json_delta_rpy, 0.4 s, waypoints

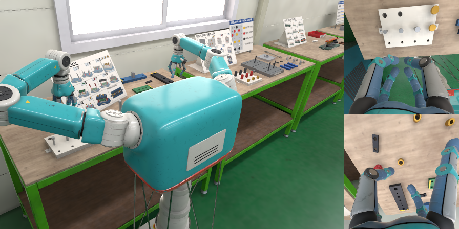R 573 -482 140, -1 0 -100, 85 53 -1, 41, tips 0 -28 123, 93 0 111, 0 27 123, -93 0 111. L 401 291 215, 1 0 -100, 65 -76 0, 19, tips 0 16 123, 16 0 123, 0 -16 123, -16 0 123. Base. Camera -568 603 801, 62 -58 -53, -65 -75 7

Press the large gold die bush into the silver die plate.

{"right": {"position": {"x": 2.3, "y": -6.7, "z": -86.5}, "rotation": {"roll": -0.2, "pitch": -0.1, "yaw": 0.0}, "thumb": {"thumb_x": 0.0, "thumb_y": 0.2, "thumb_z": -0.6}, "index": {"index_x": 3.1, "index_y": 0.0, "index_z": -3.2}, "middle": {"middle_x": 0.0, "middle_y": 0.4, "middle_z": 0.3}, "ring": {"ring_x": -3.0, "ring_y": 0.0, "ring_z": -3.6}}, "left": {"position": {"x": -0.1, "y": 0.0, "z": 0.0}, "grip": 0.14, "thumb": {"thumb_x": 0.0, "thumb_y": -0.8, "thumb_z": 0.0}, "index": {"index_x": 0.0, "index_y": 0.0, "index_z": -0.1}, "middle": {"middle_x": 0.0, "middle_y": 0.1, "middle_z": 0.0}, "ring": {"ring_x": -0.1, "ring_y": 0.0, "ring_z": 0.0}}}
